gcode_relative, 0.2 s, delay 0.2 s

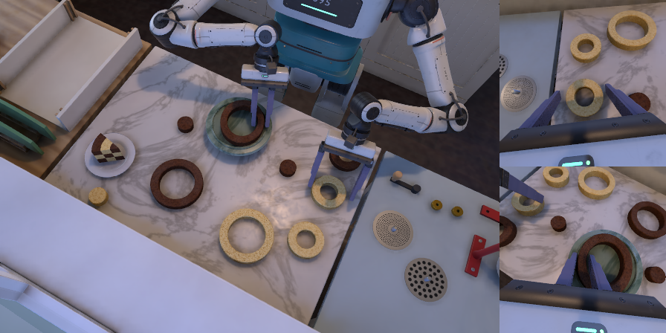R 392 -53 932, 49 17 -85, 33 -94 0, 30. L 502 213 912, 54 4 -84, 6 -100 0, 111. Base. Camera 980 111 1914, -40 -13 -91, -39 92 4

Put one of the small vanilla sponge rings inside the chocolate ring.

T1 G91 G1 X1.2 Y-0.9 Z5.9 A0.0 B0.0 C0.0 S35.5
T2 G91 G1 X-0.9 Y-1.2 Z-4.9 A0.0 B0.0 C0.0 S106.0
